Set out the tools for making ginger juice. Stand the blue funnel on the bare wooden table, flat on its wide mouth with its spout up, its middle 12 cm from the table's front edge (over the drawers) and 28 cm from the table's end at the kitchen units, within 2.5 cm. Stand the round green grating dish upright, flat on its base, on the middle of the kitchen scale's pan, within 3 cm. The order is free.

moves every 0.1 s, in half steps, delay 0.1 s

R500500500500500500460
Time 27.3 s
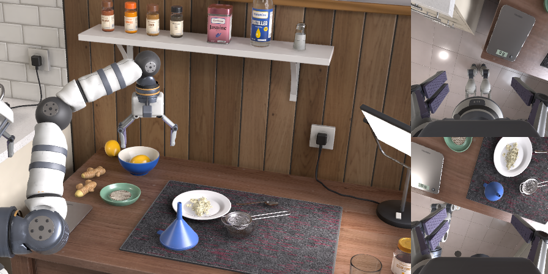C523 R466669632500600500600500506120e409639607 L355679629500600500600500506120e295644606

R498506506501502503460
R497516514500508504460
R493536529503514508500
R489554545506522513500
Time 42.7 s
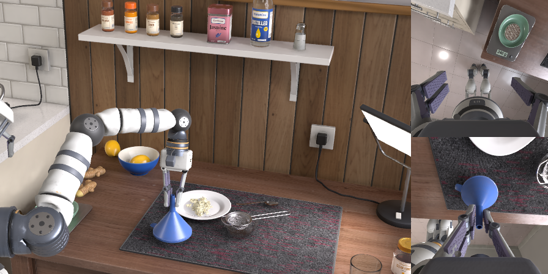C523 R481714635494596474598500480016e427654618 L355679629500600500600500506120e295644606

R400502503
R395502506
R393502505
R391504504e407498485
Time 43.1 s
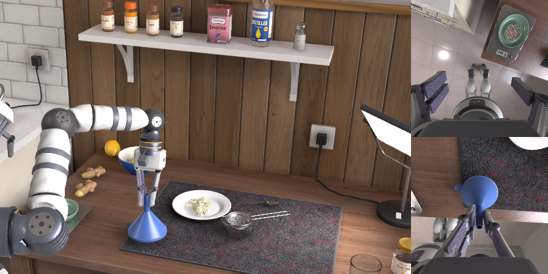C523 R461714636495596474598500480016e409650618 L355679629500600500600500506120e295644606

R391504504e410504482
R397508504e417508480
R408514504
R432524503
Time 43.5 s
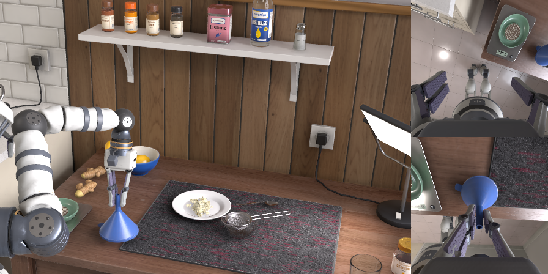C523 R441716637495596473598500480016e391651614 L355679629500600500600500506120e296645606

R458530503e473504492
R480528501e491502496
R493518502500500500500e498500499
R498510499
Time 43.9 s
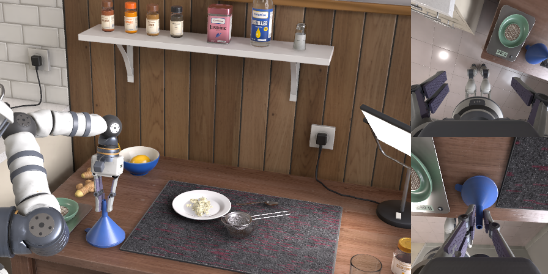C523 R433721638494596473598500480016e384652612 L355679629500600500600500506120e295644606

hold
R500504500
hold
hold
R500500500
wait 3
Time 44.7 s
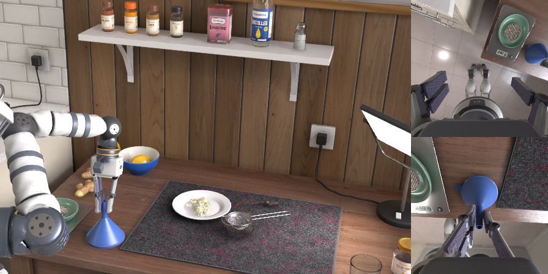C523 R433721637495596473598500480016e384652612 L355679629500600500600500506120e295644606

R500500500500500500530
hold
hold
hold
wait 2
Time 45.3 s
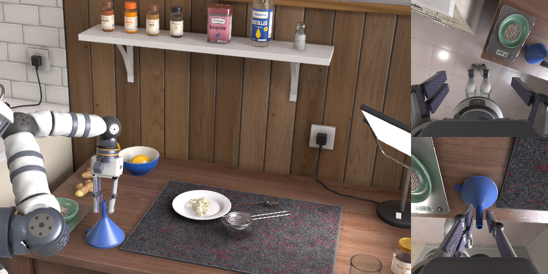C523 R433721638495596473598500480038e384652612 L355679629500600500600500506120e295644606

R501496503
R500486504
R503468510
R504442517
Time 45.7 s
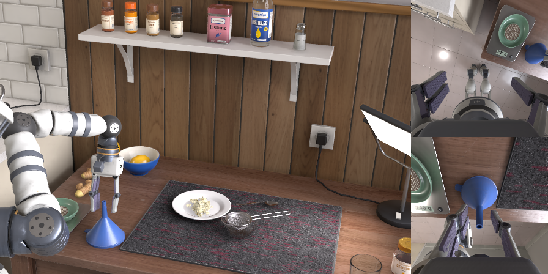C523 R433720638495596473598500480046e384651612 L355679629500600500600500506120e295644606

R504422523
R506412524
R505420521e526486500
R504442517
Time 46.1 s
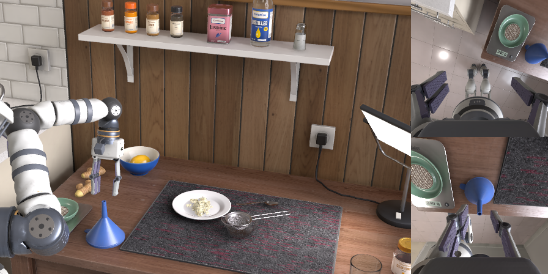C523 R434706642495596473598500480046e388647611 L355679629500600500600500506120e295644606

R502464512
hold
hold
R500500500
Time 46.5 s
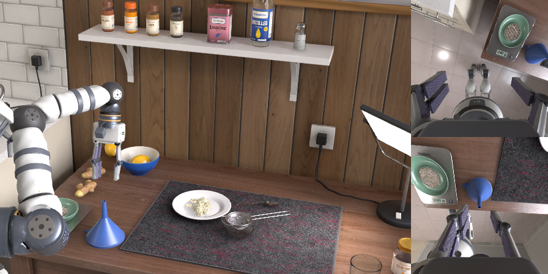C523 R434698644495596473598500480046e391646611 L355679629500600500600500506120e295644606

hold
hold
hold
hold
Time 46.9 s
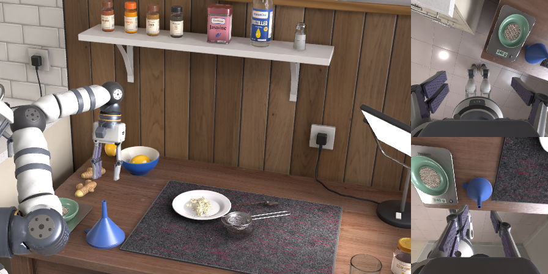C523 R434698644495596473598500480046e391646611 L355679629500600500600500506120e295644606

hold
hold
hold
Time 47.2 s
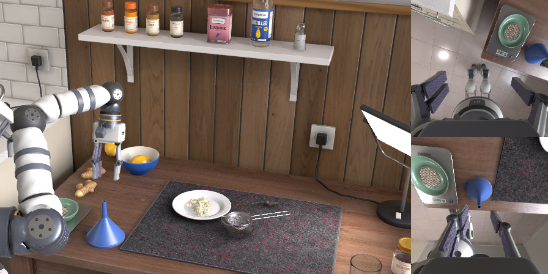C523 R434698644495596473598500480046e391646611 L355679629500600500600500506120e295644606

hold
hold
hold
hold
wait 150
done
